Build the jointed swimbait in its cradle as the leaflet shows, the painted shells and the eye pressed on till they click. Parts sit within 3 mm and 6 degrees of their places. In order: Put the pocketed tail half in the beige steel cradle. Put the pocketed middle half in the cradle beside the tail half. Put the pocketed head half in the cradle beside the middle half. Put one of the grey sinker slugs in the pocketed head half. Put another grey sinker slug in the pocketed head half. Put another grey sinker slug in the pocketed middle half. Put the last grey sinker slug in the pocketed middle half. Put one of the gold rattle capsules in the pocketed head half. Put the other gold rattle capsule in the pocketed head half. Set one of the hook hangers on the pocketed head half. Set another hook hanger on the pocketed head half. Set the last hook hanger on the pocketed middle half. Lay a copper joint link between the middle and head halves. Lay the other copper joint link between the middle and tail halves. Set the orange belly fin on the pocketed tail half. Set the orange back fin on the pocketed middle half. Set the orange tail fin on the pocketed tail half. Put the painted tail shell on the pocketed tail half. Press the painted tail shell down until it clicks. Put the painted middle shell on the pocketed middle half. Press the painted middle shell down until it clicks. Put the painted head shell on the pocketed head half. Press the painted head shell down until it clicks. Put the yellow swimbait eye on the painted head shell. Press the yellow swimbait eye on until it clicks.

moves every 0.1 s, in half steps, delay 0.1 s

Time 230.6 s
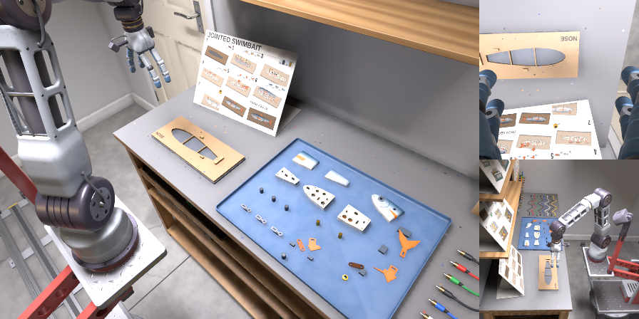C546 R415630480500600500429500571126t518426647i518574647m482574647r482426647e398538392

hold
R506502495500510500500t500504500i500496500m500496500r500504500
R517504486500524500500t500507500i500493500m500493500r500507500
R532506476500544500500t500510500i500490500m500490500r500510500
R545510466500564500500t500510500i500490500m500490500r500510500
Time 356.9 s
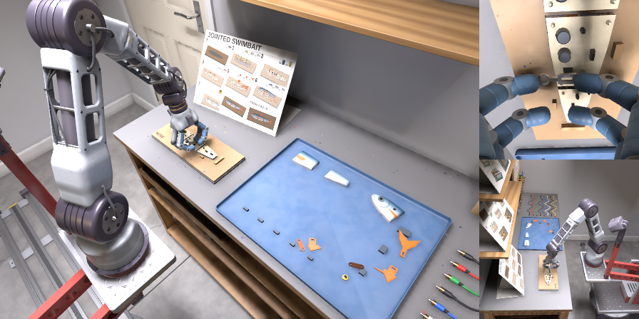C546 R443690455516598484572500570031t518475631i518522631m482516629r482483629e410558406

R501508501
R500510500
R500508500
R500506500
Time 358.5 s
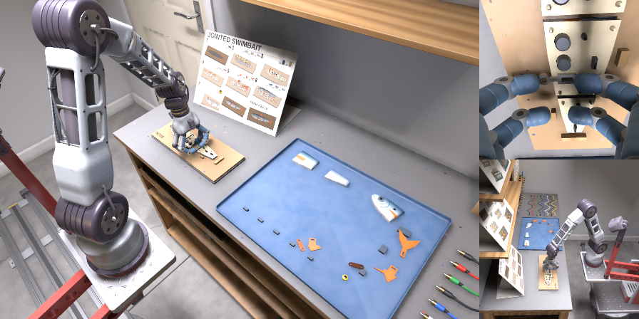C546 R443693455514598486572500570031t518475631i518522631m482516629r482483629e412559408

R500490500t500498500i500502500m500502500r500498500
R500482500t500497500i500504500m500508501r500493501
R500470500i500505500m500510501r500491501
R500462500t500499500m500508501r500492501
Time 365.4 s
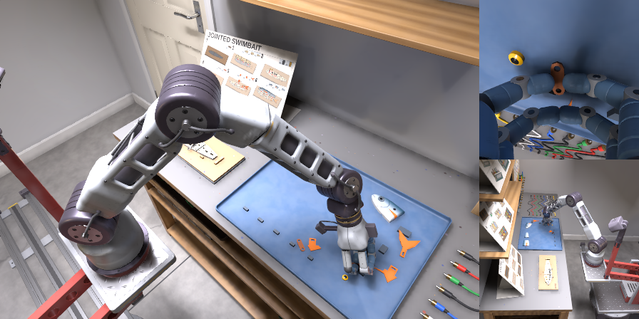C546 R560696340528588462543524587007t518488631i518511630m482506630r482494629e470579364

R466430537504504502500t500503498i500496499m500499500r500501500
R443450562504506502500i500496498
R423482582506506503500m500498499
R415496590506506503500r500502499
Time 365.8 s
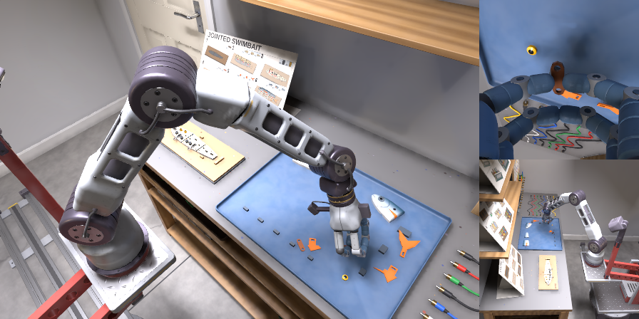C546 R555684346527589463545522587006t518489631i518511631m482506630r482493630e460571368

R415498590507506502500t500504497i500495497m500497498r500503498
R413500592508508503500i500494497m500496498
R413500592507508505500m500496497r500504497
R413500592507508505500t500505497i500493496m500495497r500505497
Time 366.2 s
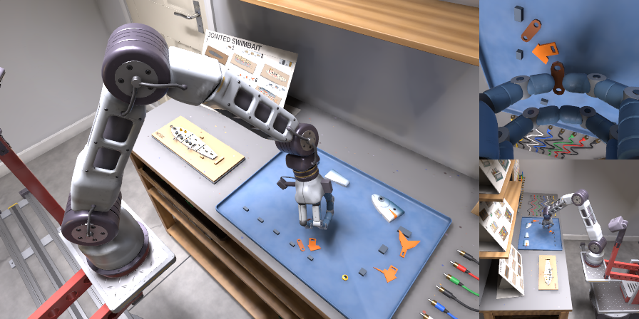C546 R534683368524591466549519585006t518489631i518511631m482506630r482493630e449563375

R415500590507508502500
R415500590507508502500r500504498
R413502592508506503500
R413500592508506503500
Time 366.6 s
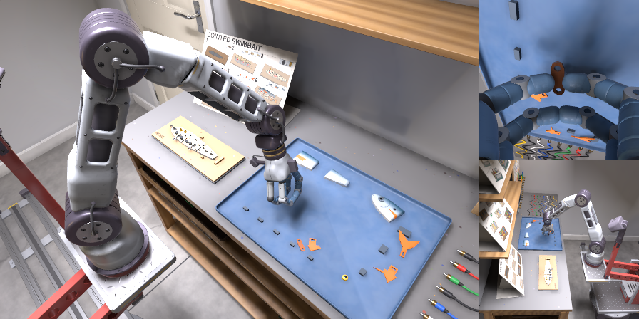C546 R515683387521593469554516583006t518489631i518511631m482506629r482494629e438559382

R413500592508508503500
R414500593508508503500
R414500593508508503500
R413500592508508503500
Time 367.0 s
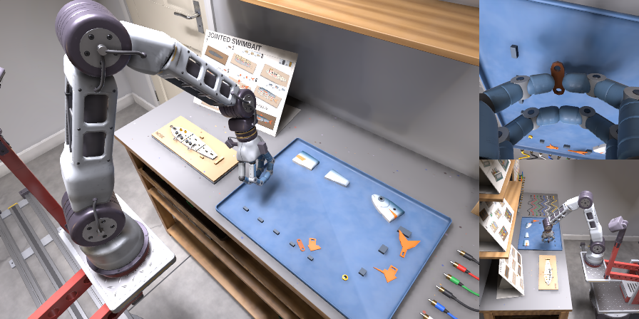C546 R496683407519594473558512581006t518489631i518511631m482506629r482494629e429556387

R413502592508508503500
R413500592507508502500
R413500592508508500500
R414500593510508502500
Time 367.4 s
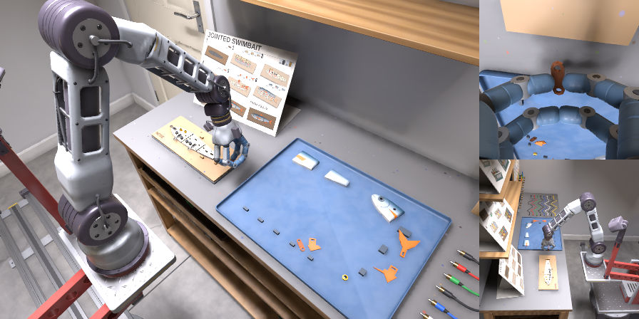C546 R478682426516596476562509578006t518489631i518511631m482506629r482494629e421555393

R414500593508508503500
R414500593508508503500
R413500592508508500500
R415500590508508500500
